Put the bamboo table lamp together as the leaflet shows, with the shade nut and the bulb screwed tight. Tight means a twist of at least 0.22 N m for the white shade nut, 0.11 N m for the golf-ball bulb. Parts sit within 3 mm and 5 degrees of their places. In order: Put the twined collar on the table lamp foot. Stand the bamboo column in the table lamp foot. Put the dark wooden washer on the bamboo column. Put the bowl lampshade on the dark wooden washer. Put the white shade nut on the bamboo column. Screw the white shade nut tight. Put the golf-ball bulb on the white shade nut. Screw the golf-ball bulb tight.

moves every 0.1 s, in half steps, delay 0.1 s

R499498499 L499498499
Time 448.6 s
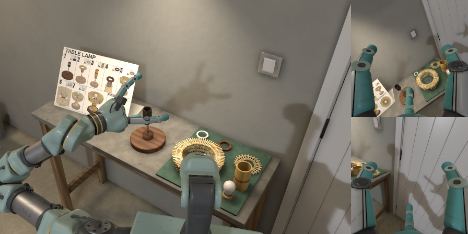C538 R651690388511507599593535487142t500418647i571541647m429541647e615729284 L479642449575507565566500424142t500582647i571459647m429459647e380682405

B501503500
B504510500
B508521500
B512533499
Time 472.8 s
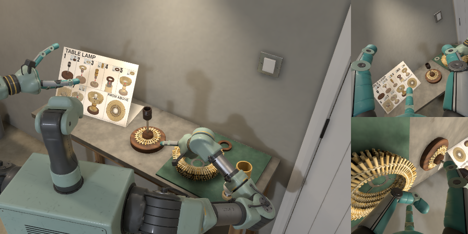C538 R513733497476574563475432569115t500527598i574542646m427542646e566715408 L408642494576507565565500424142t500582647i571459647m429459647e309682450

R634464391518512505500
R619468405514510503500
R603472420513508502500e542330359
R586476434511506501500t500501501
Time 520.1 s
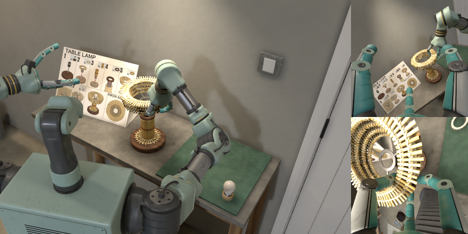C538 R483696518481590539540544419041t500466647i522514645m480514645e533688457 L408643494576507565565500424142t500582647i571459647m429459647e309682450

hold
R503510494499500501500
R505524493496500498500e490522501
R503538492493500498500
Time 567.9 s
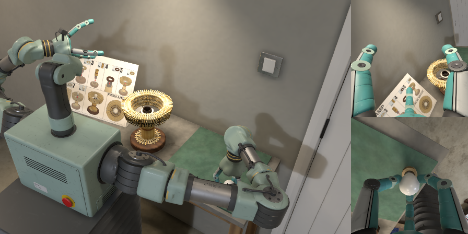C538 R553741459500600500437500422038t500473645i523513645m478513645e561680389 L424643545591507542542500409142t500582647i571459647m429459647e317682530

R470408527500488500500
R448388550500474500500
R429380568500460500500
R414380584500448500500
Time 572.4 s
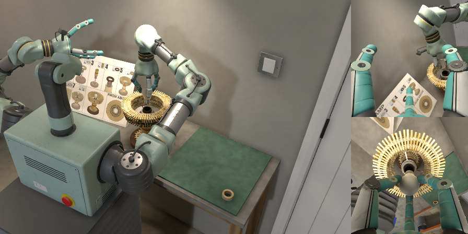C538 R474690539500600500597500475037t500473645i522514645m477513645e517654488 L424643545591507542542500409142t500582647i571459647m429459647e317682530

R502516496500448500500
R502516496500448500500
R502516496500450500500
R502518496500452500500
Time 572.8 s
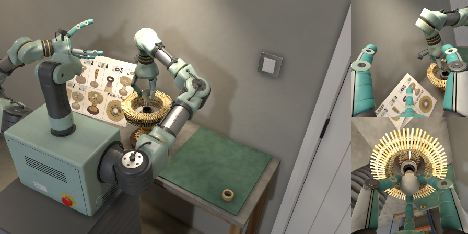C538 R474693538500600500600500502037t500473645i522514645m477513645e517659489 L424643545591507542542500409142t500582647i571459647m429459647e317681530

R500520497501460501500
R502526496500470500500
R502528496
R502526496
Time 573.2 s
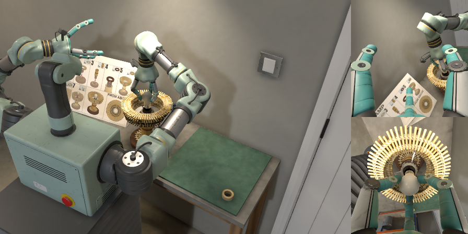C538 R474697538500600500598500522037t500473645i522514645m477513645e517664490 L424643545591507542542500409142t500582647i571459647m429459647e317681530

R500518497
hold
hold
R502500496
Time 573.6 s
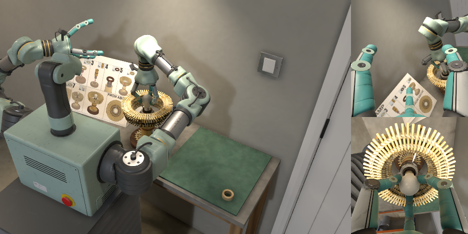C538 R474700538500600500597500524037t500473645i522514645m477513645e517667490 L424643545591507542542500409142t500582647i571459647m429459647e317681530

hold
Ri476486486m522489490
R503498497503508500500i477487487m521490491
R503498497503548500500t500516493i479487488m519491492
R503498497503596500500t500515494i480488489m517491493e504478496
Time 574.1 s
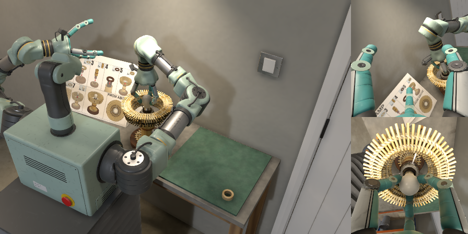C538 R473700538500600500597500524037t500473645i523514645m477513645e517668490 L424643546590507542542500409142t500582647i571459647m429459647e317681530

R503498497500636500500t500514494i480489490m516491494
R501498499500656500500i480490490
R501498499501666501500m515492494
R501498499503668500500
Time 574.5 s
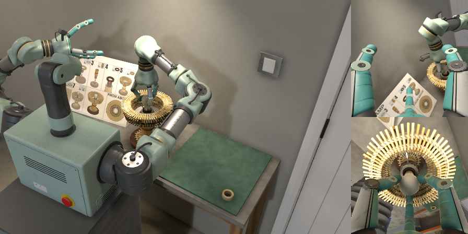C538 R474700538501600500598499480038t500473645i523513645m477514645e519663489 L424643545591507542542500409142t500582647i571459647m429459647e317682530

R503498497503668500500
R503498497503668500500
R503498497501668499500
R503498497500668500500
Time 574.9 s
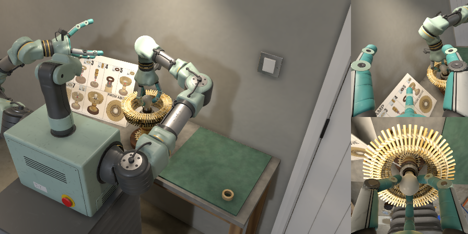C538 R473700538500600500539500408038t500473645i523514645m477514645e520653486 L424643545591507542542500409142t500582647i571459647m429459647e317682530

R503498497500668500500
R503498497503670500500
R503498497501670499500
R503498497501670499500
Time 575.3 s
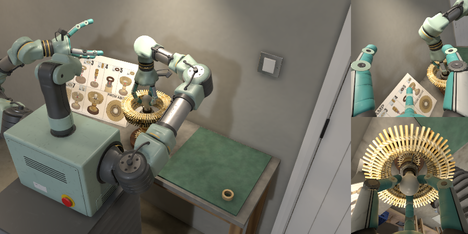C538 R473700538500600500455500411038t500473645i522514645m477514645e519643484 L424643545591507542542500409142t500582647i571459647m429459647e317682530

R501498499500668500500
R501498499500668500500
R503498497500668500500
R503498497500668500500e454436488
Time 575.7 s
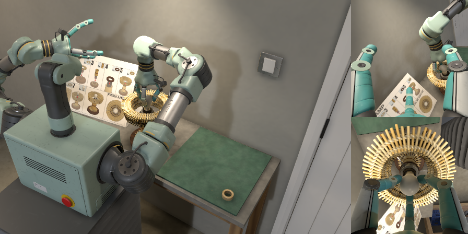C538 R473700538500600500403500477038t500473645i523514645m477514645e515633481 L424643545591507542542500409142t500582647i571459647m429459647e317682530

R503498497500666500500
R503498497500664500500e456454494
R503498497500662500500e470474497
R502498496500662500500e484492504
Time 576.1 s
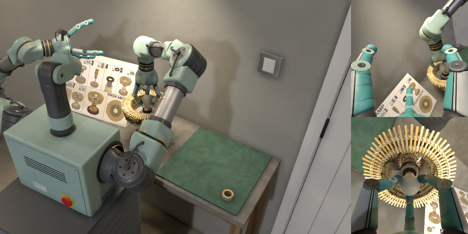C538 R474701538500600500419500558038t500473645i523514645m477514645e509624479 L424643545591507542542500409142t500582647i571459647m429459647e317682530

R503498497500662500500e491500505
R500500497500660500500e494502505
R500500497500660500500e495506507
R500500497500660500500e497506506
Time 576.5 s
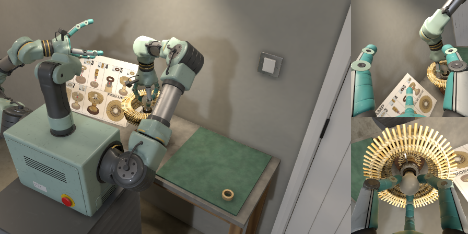C538 R474701538500600501478499598038t500473645i523514645m477514645e507622478 L424643545591507542542500409142t500582647i571459647m429459647e317682530

R502500496499660501500e497506506
R502498496499660501500e498506504
R502498496501660501500e498504504
R502498496500660500500i479489489m516491494e496502504
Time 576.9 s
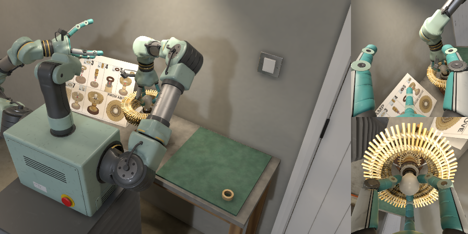C538 R474701538500600500565500576038t500473645i523513645m477514645e507622479 L424643545591507542542500409142t500582647i571459647m429459647e317682530

R500498497500640500500
R502498496500596500500
hold
R502498496501522501500
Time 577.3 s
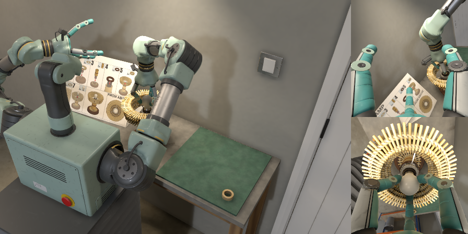C538 R474701538500600500598500518038t500473645i523513645m477514645e505621478 L424643545591507542542500409142t500582647i571459647m429459647e317682530

hold
hold
hold
hold
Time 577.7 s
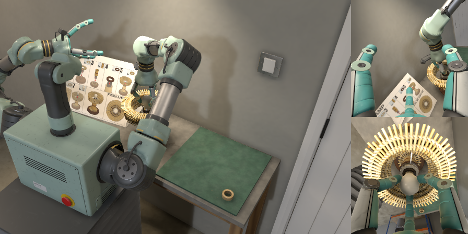C538 R474701538500600500600500502038t500473645i523513645m477514646e505620478 L424643545591507542542500409142t500582647i571459647m429459647e317681530

Rt500508497i488494495m509495497e507512507
R500496494500498500500t500501500i499499500m501499500e512518508
R500496494500486500500t500499500i501501500m499501500e521526508
R499496496500468500500t500498500i502501500m498501500
R500496497500428500500t500497500i502501500m497502500
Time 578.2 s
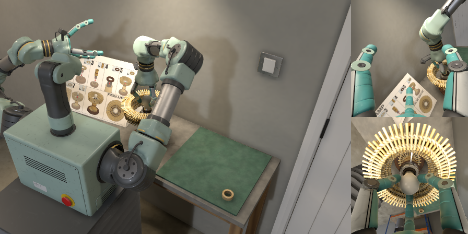C538 R474701538500600500600500504041t500471646i525514646m476514646e507622478 L424643545591507542542500409142t500582647i571459647m429459647e317681530

R500496497500390500500
R500496497501360501500t500499500m499501500
R500496497500344500500t500501500
R502498496500338500500i501501500m498501500
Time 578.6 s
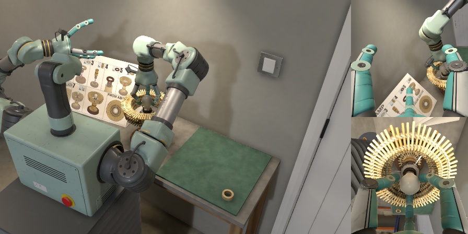C538 R473701538500600500583500556046t500468646i527515646m474516646e511628480 L424643545591507542542500409142t500582647i571459647m429459647e317682530

R502498496500336500500
R503498497500336500500t500499500
R501496499500336500500t500498500i501501500m498501500
R501496499500336500500t500497501i502501501
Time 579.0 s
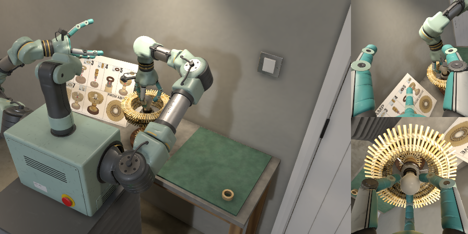C538 R474700538500600500514500599048t500469646i528516646m472517646e517637482 L424643545591507542542500409142t500582647i571459647m429459647e317682530

R500498497500336500500
R502498496500336500500t500498501
R502498496500338500500i501501500
R502498496500338500500m499500501
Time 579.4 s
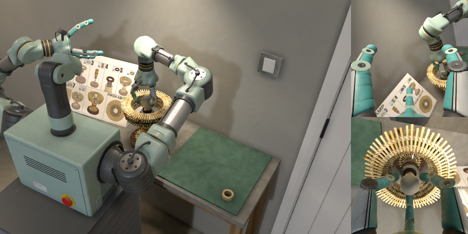C538 R473700538500600500435500576052t500466647i529517647m471517646e519647485 L424643545591507542542500409142t500582647i571459647m429459647e317682530

R500498497500338500500
R500498497500338500500
R500498497500336500500e489570521
R500498497500338500500
